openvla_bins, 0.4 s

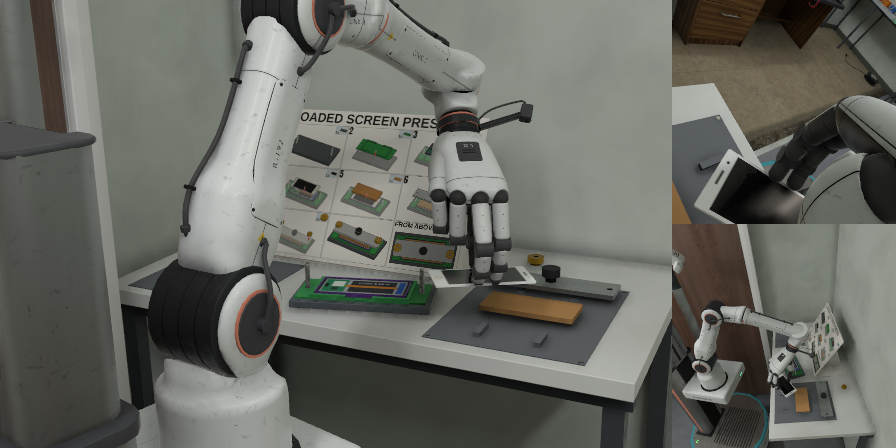R 214 58 1280, 3 97 26, 4 26 -96, 47, tips 20 34 176, 34 100 178, 9 104 178, -14 60 80, -31 59 72. Base. Camera 519, -3 -96 -27

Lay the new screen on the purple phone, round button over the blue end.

114 121 137 126 71 111 61 128 128 128 128 128 128 128 128 128 128 128 128 128 128 128 128 128 128
